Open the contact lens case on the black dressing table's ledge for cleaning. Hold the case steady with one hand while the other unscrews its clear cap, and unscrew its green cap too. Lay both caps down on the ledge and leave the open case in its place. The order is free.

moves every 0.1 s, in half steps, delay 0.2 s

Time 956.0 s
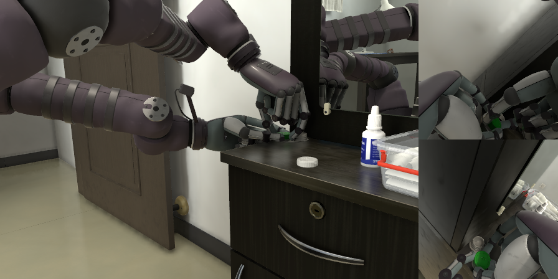C512 R535539431511598518585500447010t517524639i516561640m507537565r491536558l477536552e464487350 L535540432589512455455500411010t515476639i515439640m507463566r491464557l477464552e389511407

R500502500500486500500 L499498504501486499500
R500502500500486500500 L499498504501486499500
R500502500500486500500 L500498506501486499500
hold
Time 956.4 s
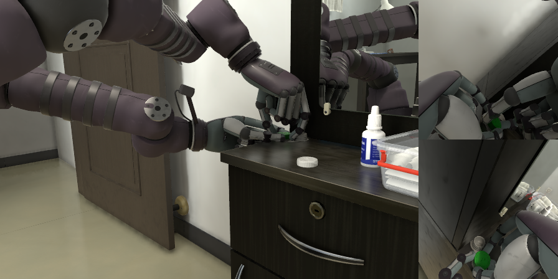C512 R535539431510598518588500452010t518524639i515561640m507537565r491536558l477536552e465486348 L535540432591512460460500408010t515476639i516439640m507463566r491464557l477464552e391509404

hold
L499498507
L499498507500496500500
Rt499543481i506458476
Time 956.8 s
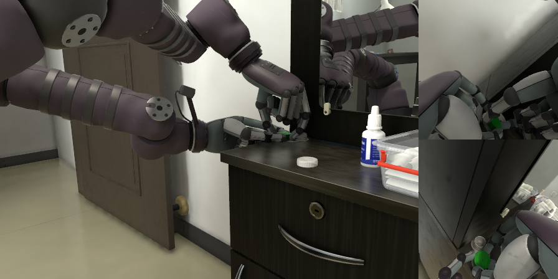C512 R535539431509598518590500456010t519524639i515561639m507537565r491536558l477536552e465485346 L535540432592512464464500407010t515477639i516440640m507463566r491464557l477464552e392507401

hold
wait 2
R500502500500494500500 L499498507500494500500
R500502500500492500500 L499498507501490499500
R500502500500488500500 L499498507501488499500
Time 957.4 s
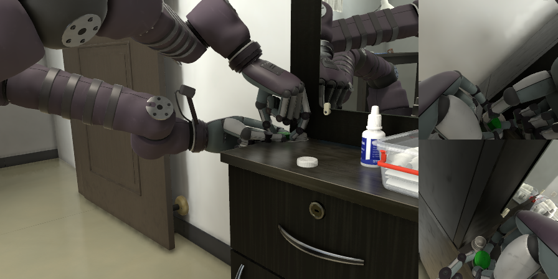C512 R535539431509598518590500457010t518524639i515561639m507537565r491536558l477536552e465485346 L535540432593512464464500407010t515477639i516440640m507463566r491464557l477464552e392507401

R500502500500488500500 L499498510501486499500
R500502500500486500500 L499498510500486500500
R500502500500486500500t498543481 L499498510500486500500
R500502500500486500500 L499498510500484500500t504455481i505540476
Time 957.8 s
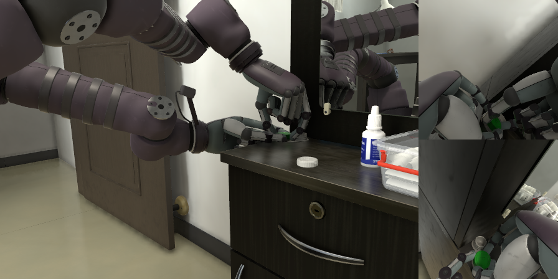C512 R535539431508598519592500461010t518524639i515561639m507537565r491536558l477536552e465484344 L535540432594512468468500405011t515478639i516441640m507463566r491464557l477464552e393506398

R500502500500488500500 L499498510501486499500
R500502500500490500500 L499498510501488499500
hold
hold
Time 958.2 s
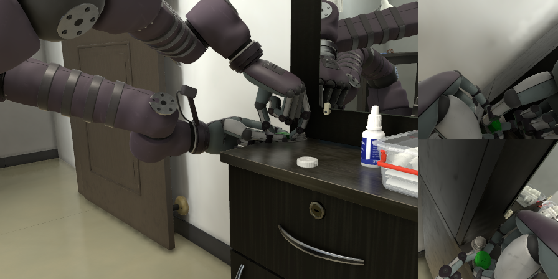C512 R535539431507598519594500467010t517524639i515562639m507537565r491536558l477536552e466484343 L535540433596512473473499404012t515480639i516443639m507463566r491464557l477464552e394505395

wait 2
R501502501 L501498511
Rt498543481 L502498513
hold
L504500514
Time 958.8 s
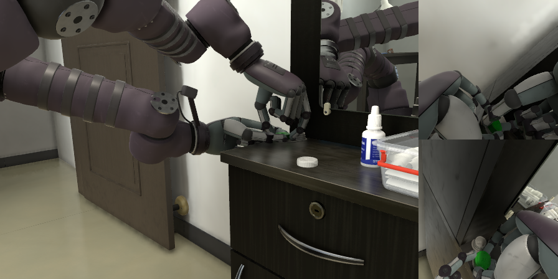C512 R535539431507598519595500469010t517524639i515562639m507537565r491536558l477536552e466483342 L535540433596512475475499403012t515481639i516444639m507463566r491464557l477464552e394505394

R503504503
L504500514
hold
L504498514
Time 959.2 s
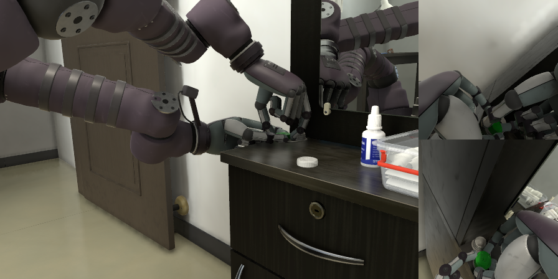C512 R535539431507598519595500469010t515525639i514562639m507537565r491536558l477536552e466483342 L535540433596512475475499403014t515483639i517446638m507463566r491464557l477464552e395506394

hold
hold
hold
hold
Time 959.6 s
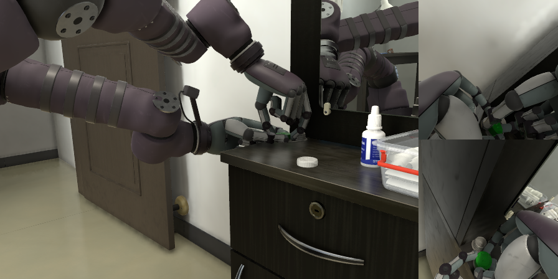C512 R535539431507598519595500468010t515525639i514562639m507537565r491536558l477536552e466483342 L536540433596512475475499403014t515485639i517448638m507463566r491464557l477464552e395507393

hold
R500504503501502501500 L498498511501498499500
R500502503501506501500 L498498511501502499500
R500502503501508499500 L496498510501506499500
R499502501501508499500 L496498507503506500500
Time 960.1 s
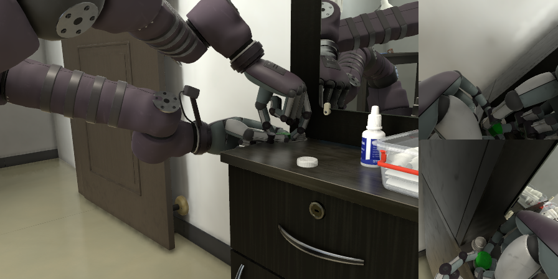C512 R535539431506598519594500467010t514525639i514562639m507537565r491536558l477536552e466484343 L536540433596512474474499403014t515485640i517448638m507463566r491464557l477464552e395507394

R499502501500508500500 L496498507501508499500
R500500500500510500500 L495496506501508499500
R500500500500510500500 L496498504501510499500
R499500499500510500500 L494496503501508499500
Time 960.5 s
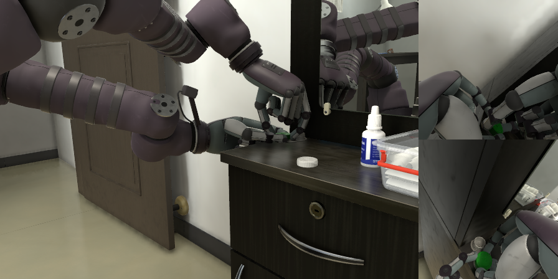C512 R535539431508598519593500462010t513525639i515562639m507537565r491536558l477536552e465484344 L535540433595512470470500405014t516485640i517448638m507463566r491464557l477464552e394507396

L494496503501506499500
Rt504542482
R501500499
Lt504451481i505537477
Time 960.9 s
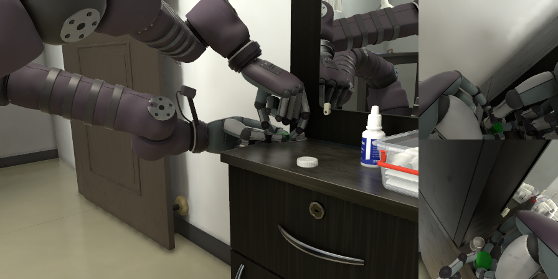C512 R535538431508598519590500457010t512525639i515562639m507537565r491536558l477536552e465484345 L535540433593512466466500406013t516483640i517446638m507463566r491464557l477464552e393507400

hold
hold
R499498499500500500500
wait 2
R499498499 Lt503452482
Rt505542482
hold
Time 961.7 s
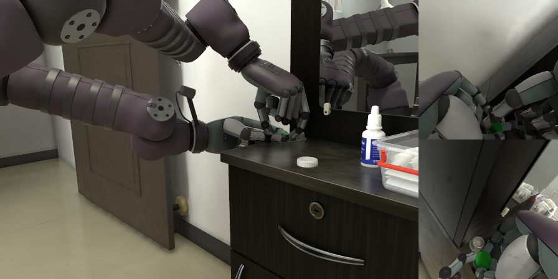C512 R535538431508598519590501457010t513525639i515562639m507537565r491536558l477536552e465484346 L535540433593512466466500406013t516482640i516445638m507463566r491464557l477464552e392507400

hold
hold
Rt504539483i505460479 L496496502t501465490i504528486
R501500499t503533488i504466485 L496496499t500489498i501509497
